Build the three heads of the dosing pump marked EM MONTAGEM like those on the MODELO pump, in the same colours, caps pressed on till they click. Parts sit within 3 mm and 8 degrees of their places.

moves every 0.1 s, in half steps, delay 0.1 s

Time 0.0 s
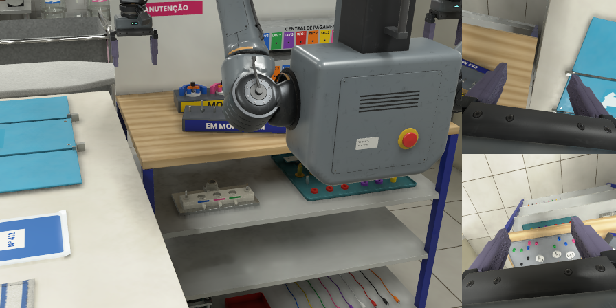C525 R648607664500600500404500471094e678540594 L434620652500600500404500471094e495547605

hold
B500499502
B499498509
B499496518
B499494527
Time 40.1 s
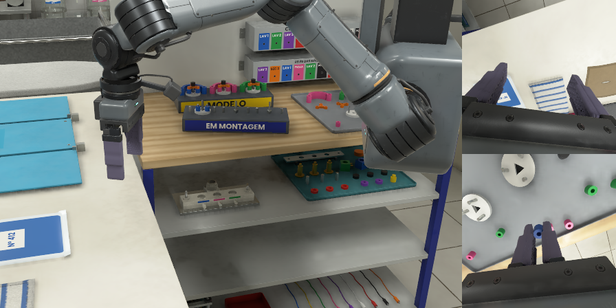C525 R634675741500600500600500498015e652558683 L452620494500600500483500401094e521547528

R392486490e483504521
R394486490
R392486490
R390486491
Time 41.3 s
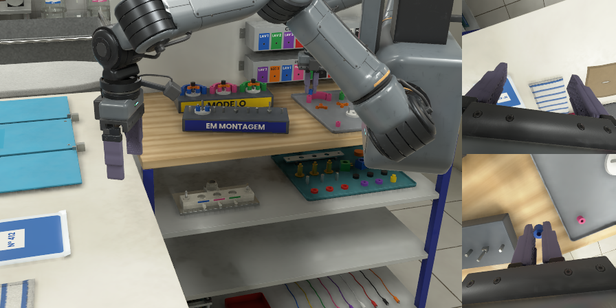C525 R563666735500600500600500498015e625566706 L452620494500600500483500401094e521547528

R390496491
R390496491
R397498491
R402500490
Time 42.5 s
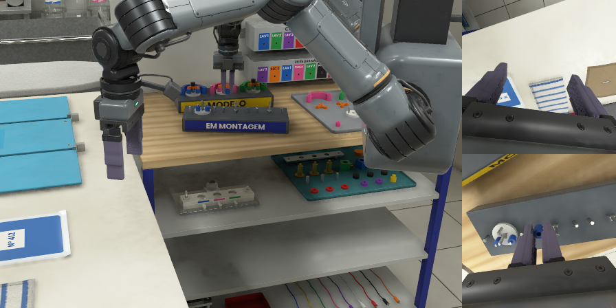C525 R492665729500600500600500498015e560571701 L452620494500600500483500401094e521547528

R413500491
R438500493
R468500498
R490500501
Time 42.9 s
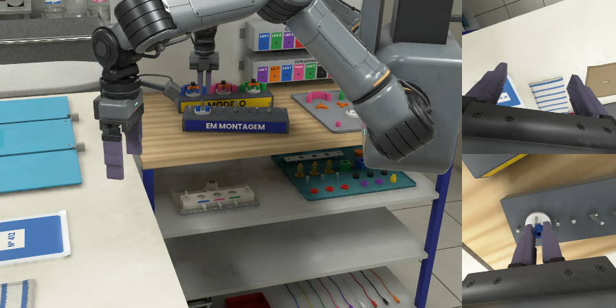C525 R478665727500600500600500498015e546576693 L452620494500600500483500401094e521547528

hold
hold
R500514500
R502528500
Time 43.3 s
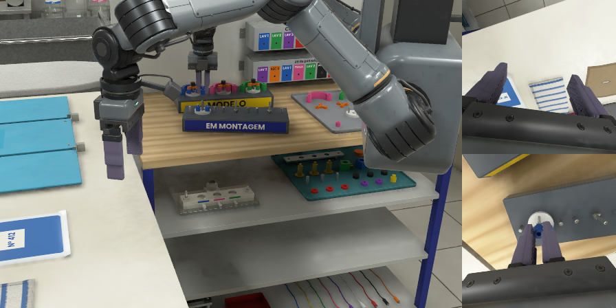C525 R478666727500600500600500498015e546576693 L452620494500600500483500401094e521547528

R504532499
R500526500
R500524500
R500524500
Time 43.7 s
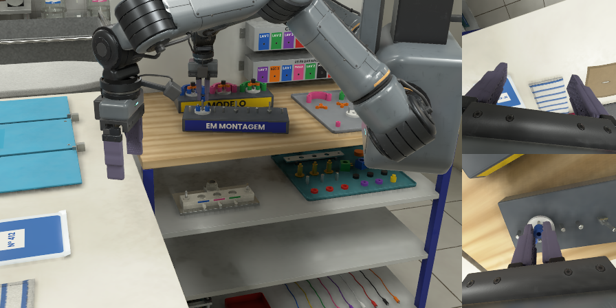C525 R478673727500600500600500498015e545579694 L452620494500600500483500401094e521547528

R500524502
R500524502500500500506
R500516500
hold
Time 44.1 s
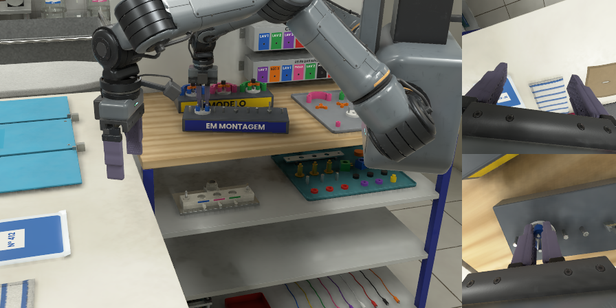C525 R478677727500600500600500498015e545582695 L452620494500600500483500401094e521547528

hold
hold
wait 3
R500482500
R502460501
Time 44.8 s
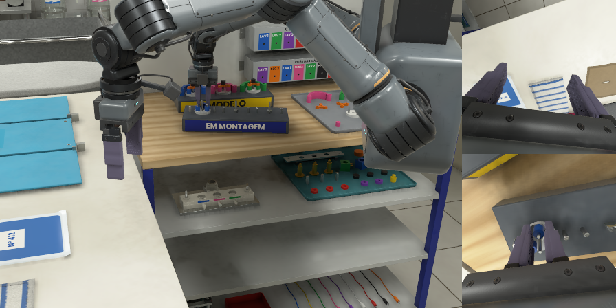C525 R478677727500600500600500498021e545581695 L452620494500600500483500401094e521547528

R512440505500498500500
R528434511500496500531
R560458524500494500500
R588490535500490498500
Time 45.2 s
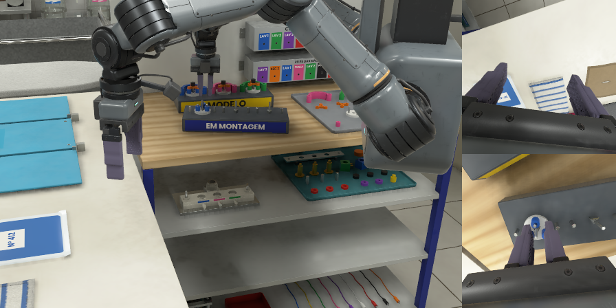C525 R482664729499600500600501501021e553572697 L452620494500600500483500401094e521547528

R601506540500486498500
R601506538500486500500
R601506538500486500500e589496541
R601506540500486498500
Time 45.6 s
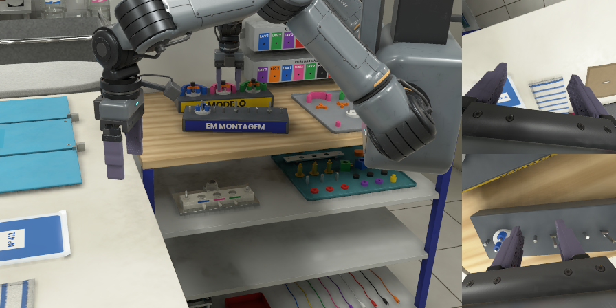C525 R504665738499600500599500510052e572569706 L452620494500600500483500401094e521547528

R601508540500486498500
R599508539500486500500
R599512539500486500500
R601516538500488498500
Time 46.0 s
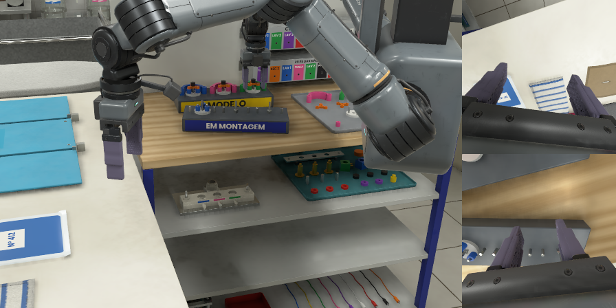C525 R526667746499600500598501521052e591570712 L452620494500600500483500401094e521547528

R599522539500488498500
R596524537500486500500
R596526537502486500500
R599526539502486500500
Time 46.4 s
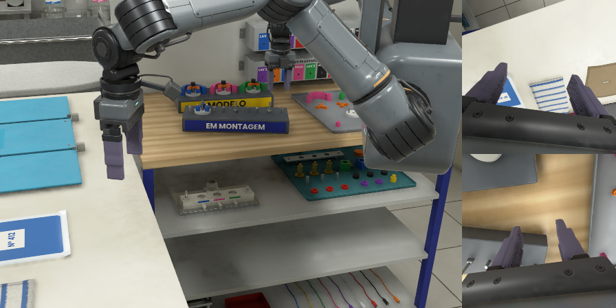C525 R548672755500600500595501531052e606572713 L452620494500600500483500401094e521547528

R599526539500486500500
R599526539500488498500
R597526539500488498500
R592526536500490500500
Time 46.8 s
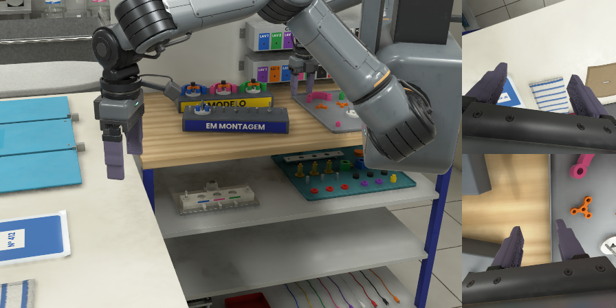C525 R570678763500600500591500541052e614572712 L452620494500600500483500401094e521547528

R571520527500494500500
R546512519502496500500
R521504509
R507500502
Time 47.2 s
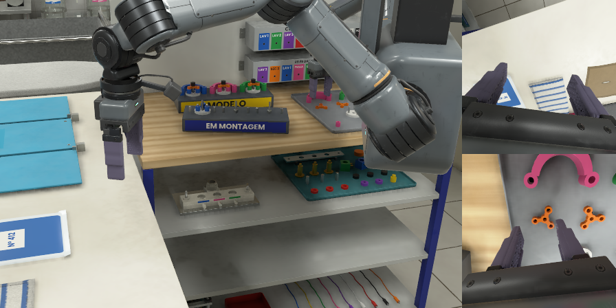C525 R584681768500600500589500545052e617572711 L452620494500600500483500401094e521547528

hold
R500500500
R498502500
R500514500
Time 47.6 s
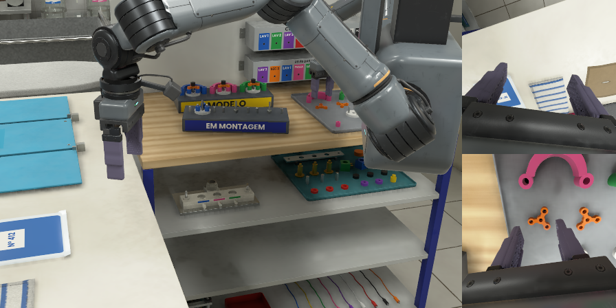C525 R584681768500600500589500545052e618572711 L452620494500600500483500401094e521547528

R500526500
R500536500
R500542500
R500534500
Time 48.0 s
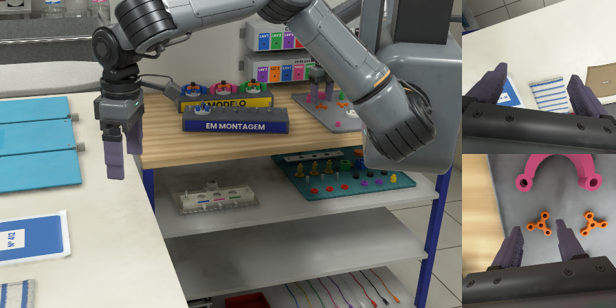C525 R584689769500600500589500545052e617576713 L452620494500600500483500401094e521547528

R500524500
hold
hold
R500500500500500500484
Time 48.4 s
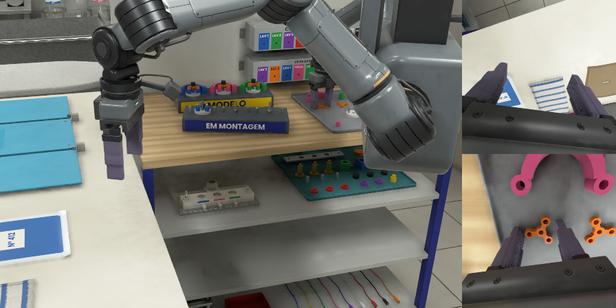C525 R584692769500600500589500545052e616578714 L452620494500600500483500401094e521547528

hold
hold
hold
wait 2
R500482500500500500496
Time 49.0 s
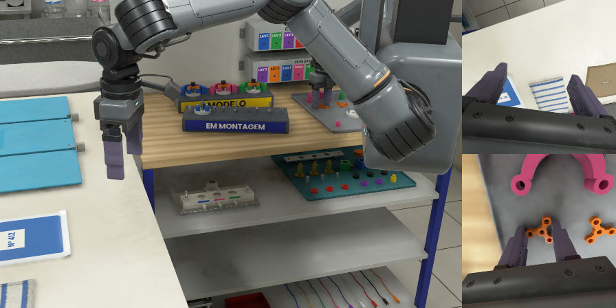C525 R584692769500600500589500545039e616578714 L452620494500600500483500401094e521547528

R496460499
R482438492
R463426483
R435440471
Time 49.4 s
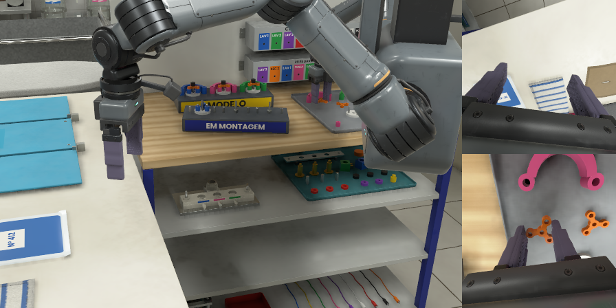C525 R581682767500600501589500545039e617571711 L452620494500600500483500401094e521547528

R412464463
R402476457
R402476457498498500500
R405474458e455496503
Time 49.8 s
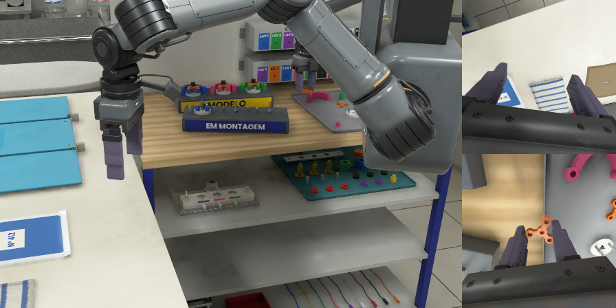C525 R562673759500600500589500545039e610570712 L452620494500600500483500401094e521547528

R405476458e449494501
R403478459
R400482457500498500500
R400484457
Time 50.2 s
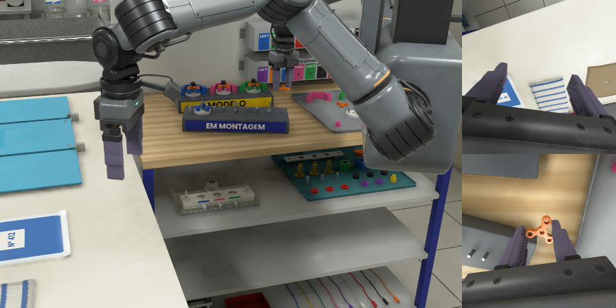C525 R541668750500600500589500546039e597569711 L452620494500600500483500401094e521547528

R400490457
R400494457
R400498457500498502500
R400498457
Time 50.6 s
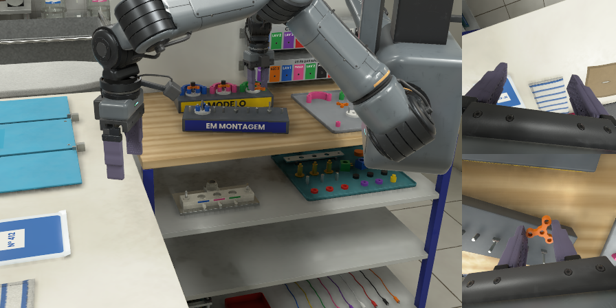C525 R519666740501600500588499547039e579568708 L452620494500600500483500401094e521547528

R400500457
R400500457
R400500457500498500500
R400500457
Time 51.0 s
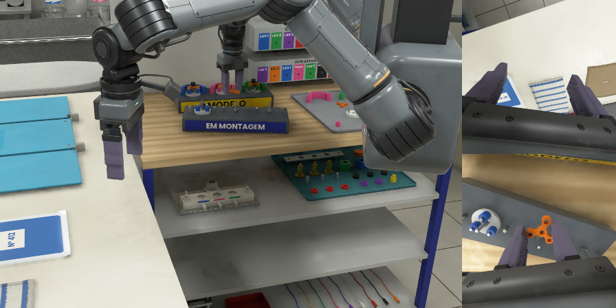C525 R497666731500600500588500548039e560569700 L452620494500600500483500401094e521547528

R405500458
R428500467
R453500479
R479500491
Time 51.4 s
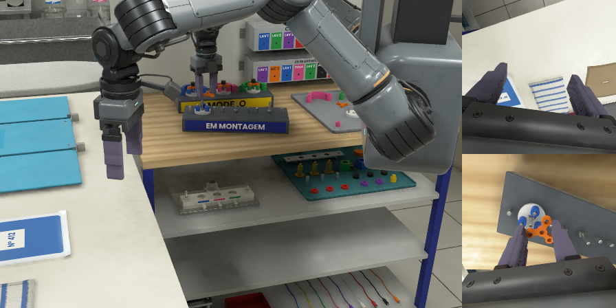C525 R478666723501600500588499548039e546573691 L452620494500600500483500401094e521547528

hold
hold
hold
R500512502500502500500
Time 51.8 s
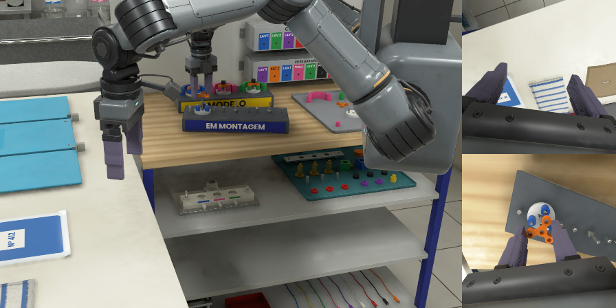C525 R477666722500600500588500548039e546573691 L452620494500600500483500401094e521547528

R500524502500504500500
R500528500
R500524500
R500522502
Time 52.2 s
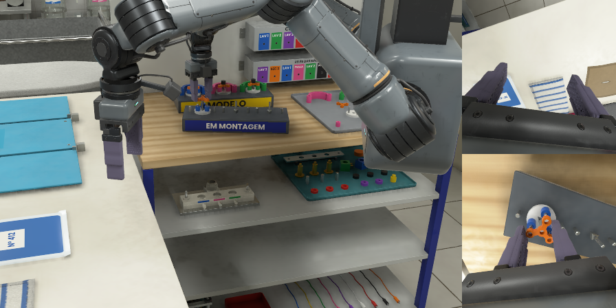C525 R477671722501600500588500547039e545576692 L452620494500600500483500401094e521547528

R500518500500500502510
R500510500500500502508
hold
hold
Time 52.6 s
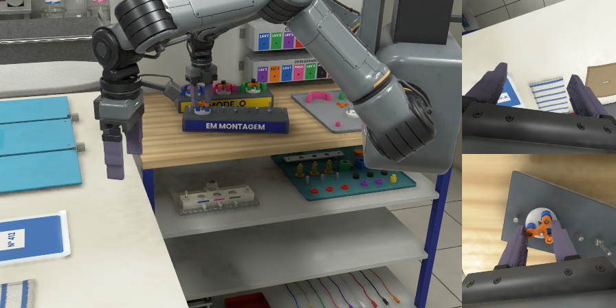C525 R477674722500600500588500547048e545577693 L452620494500600500483500401094e521547528

hold
hold
hold
hold
R500480500
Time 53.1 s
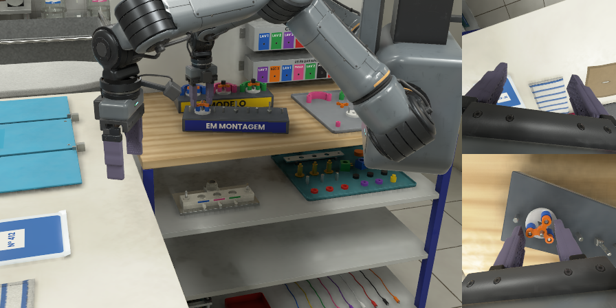C525 R477674722500600500588500547047e545577693 L452620494500600500483500401094e521547528

R504460501
R527452508500502500500
R555456515500506498481
R584474522500508498500
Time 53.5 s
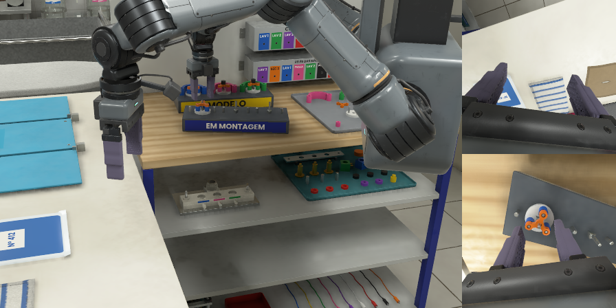C525 R481666723500600500589500545047e552570695 L452620494500600500483500401094e521547528

R602494526500508500500
R608504526498508500500
R610506525500510498500
R608506526500510498500
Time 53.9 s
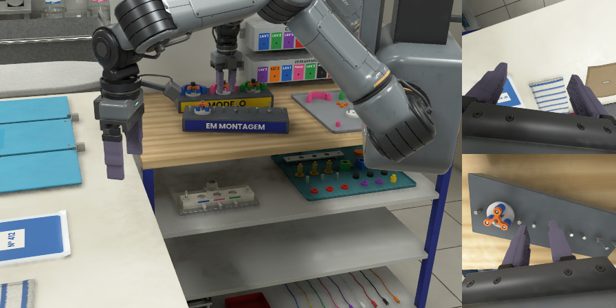C525 R503664729499600500592500540028e573566705 L452620494500600500483500401094e521547528

R608504526500510500500e605512537
R610504527500510500500e605520533
R608504528500510498500
R606504526500508498500
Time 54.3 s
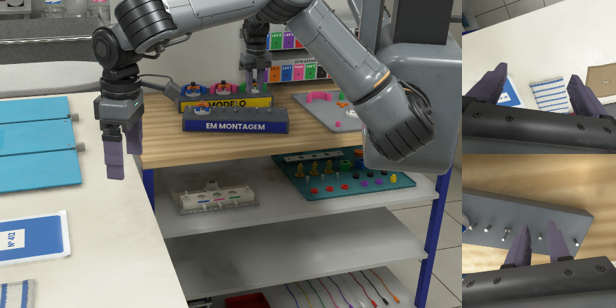C525 R527665735499600500595501532028e597570712 L452620494500600500483500401094e521548528

R608504526500508500500
R608506526500510500500
R608506526500510498500e575480479
R608508526500510498500e565470471
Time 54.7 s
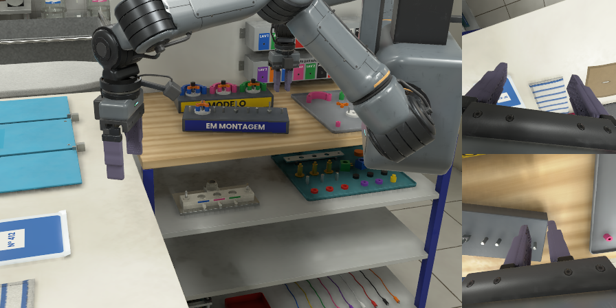C525 R551667740499600500597501526028e616570711 L452620494500600500483500401094e521548528

R608510528500510498500
R610514527500510500500
R608514528502510500500
R608514526502510500500
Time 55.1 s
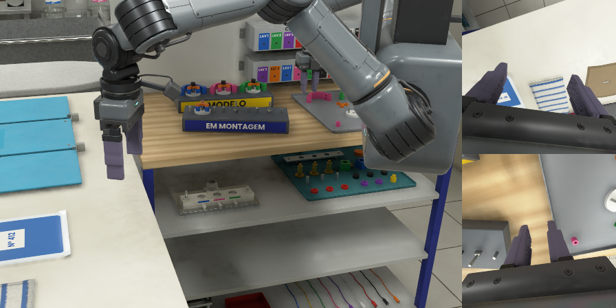C525 R574669746499600500598501519028e629565704 L452620494500600500483500401094e521548528

R608516526500510500500
R608516526500508500500
R606516526500508498500
R606516526500510498500
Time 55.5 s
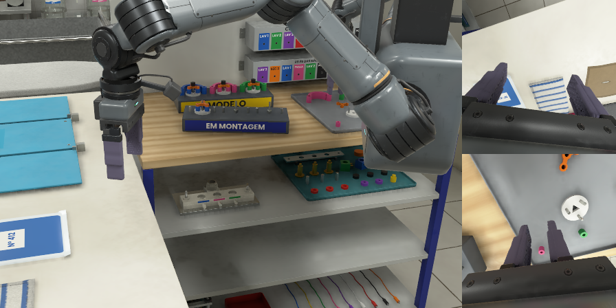C525 R595672751499600500599501513028e636563699 L452620494500600500483500401094e521548528

R606516526500510500500
R608516526502510500500
R608516526502510500500
R606514526500508500500
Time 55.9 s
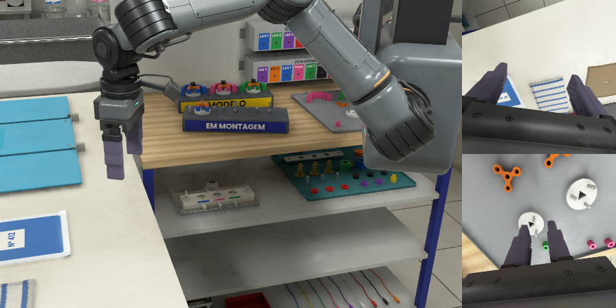C525 R622677757500600500600500504028e642564696 L452620494500600500483500401094e521548528

R606514526500508500500
R603516525500508500500
R599516524500508500500
R577512519
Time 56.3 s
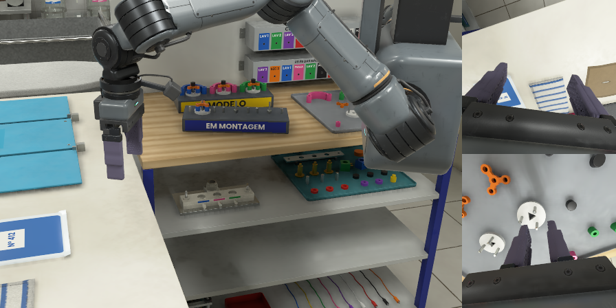C525 R645680763499600499600501498028e645569697 L452620494500600500483500401094e521548528

R551506514501502498500
R524504506
hold
R500500500
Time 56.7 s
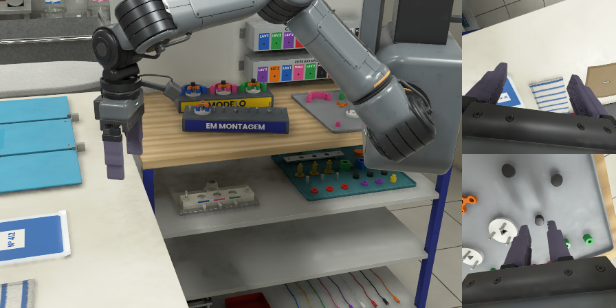C525 R655681765500600500600500496028e645571698 L452620494500600500483500401094e521548528

hold
R500502500
R500514500
R500528500
R500536500
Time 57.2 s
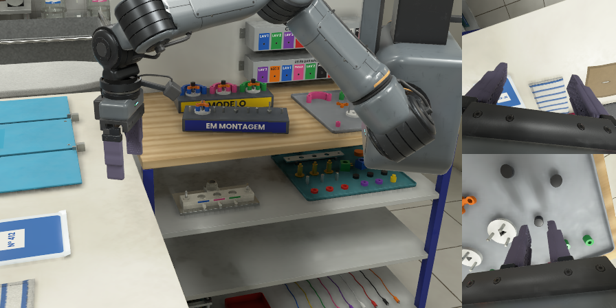C525 R655684765500600500600500496028e646573699 L452620494500600500483500401094e521548528

R500536500
R500532500
R500522500
R500512500
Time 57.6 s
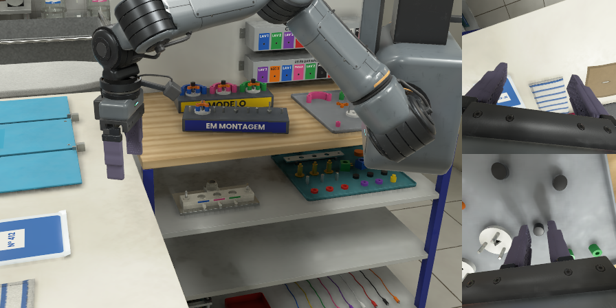C525 R655691765500600500600500496028e646577701 L452620494500600500483500401094e521548528

hold
hold
R500500500500500500472
hold
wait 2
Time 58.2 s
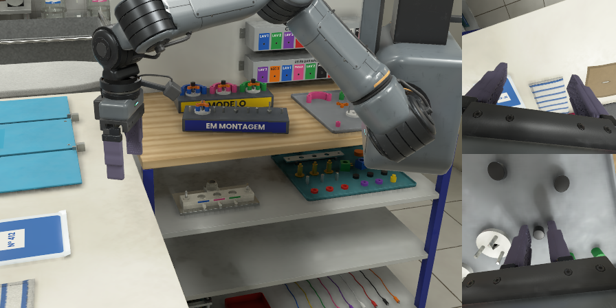C525 R655692765500600500600500496028e646577701 L452620494500600500483500401094e521548528

hold
hold
hold
hold
R500480500
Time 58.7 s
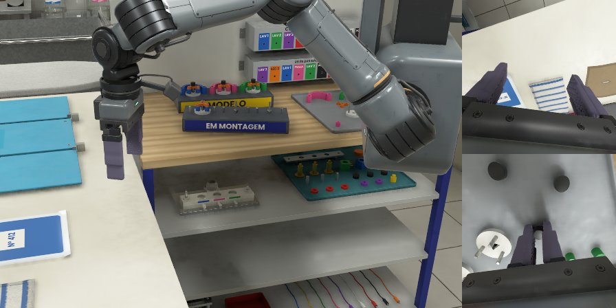C525 R655692765500600500600500496016e646577701 L452620494500600500483500401094e521548528

R496458499e505478486
R478440495
R454432489
R425450482
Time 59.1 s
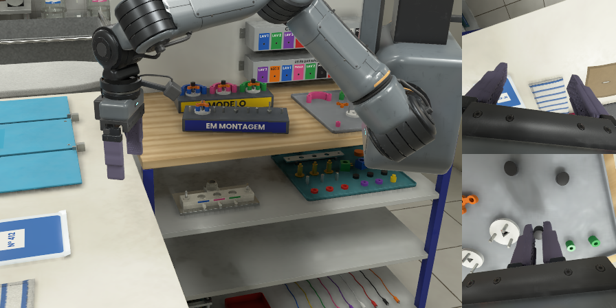C525 R650680764500600500600500496016e646569697 L452620494500600500483500401094e521547528

R403474475
R392486472
R392486474
R395488475
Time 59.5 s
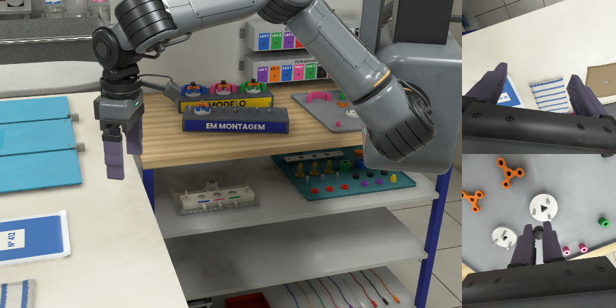C525 R627675759501600500600499496016e643564695 L452620494500600500483500401094e521547528

R394488474
R392488474
R392486474
R392486474
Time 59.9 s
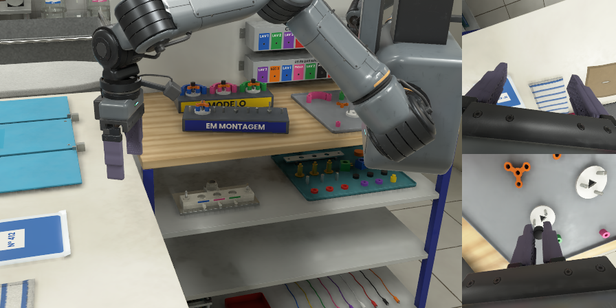C525 R604672753500600500600500496016e638563698 L452620494500600500483500401094e521547528

R392488474e475512523
R392488474e472518528
R394486474500498500500
R392486474
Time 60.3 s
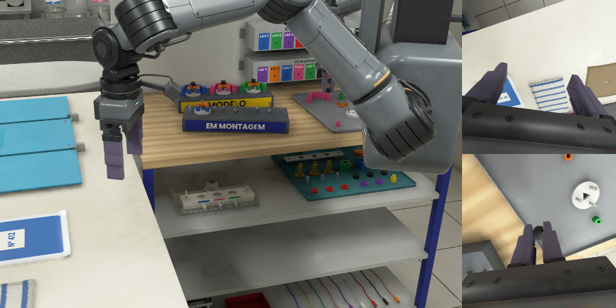C525 R583669748500600500600500496016e633565702 L452620494500600500483500401094e521547528

R393488476
R395490475
R394492474
R392494474
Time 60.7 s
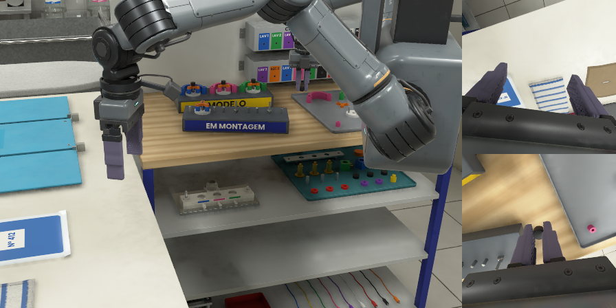C525 R556667742501600500600499497016e619572711 L452620494500600500483500401094e521547528

R390496475
R397498475e422520518
R403498477e418492501
R399498478500498502500e408474487
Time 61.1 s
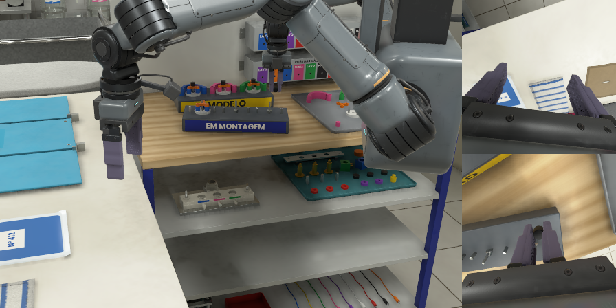C525 R534666737501600500600499497016e601575715 L452620494500600500483500401094e521547528

R395500475e399472478
R392500472
R392500472
R392500474
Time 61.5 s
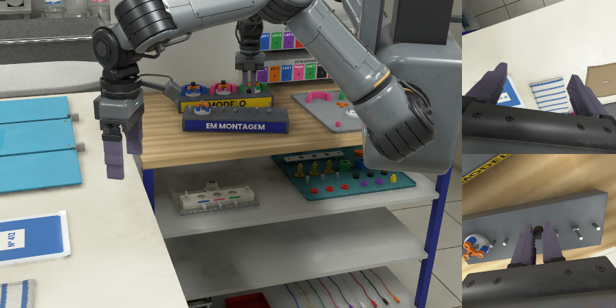C525 R510666731501600500600499498016e577570709 L452620494500600500483500401094e521548528

R392500474
R392500474
R395500475
R412502479
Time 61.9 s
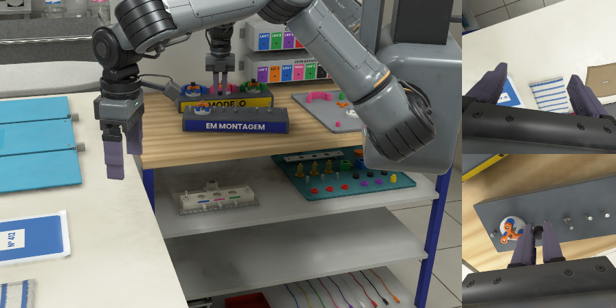C525 R486666725501600500600499498016e555572698 L452620494500600500483500401094e521548528

R440502484
R469500491
R489498499
hold
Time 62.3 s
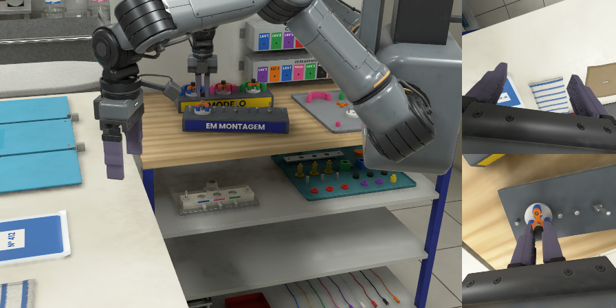C525 R478666723500600500600500498016e547575693 L452620494500600500483500401094e521548528

hold
R500500500500498500500
hold
R500504500
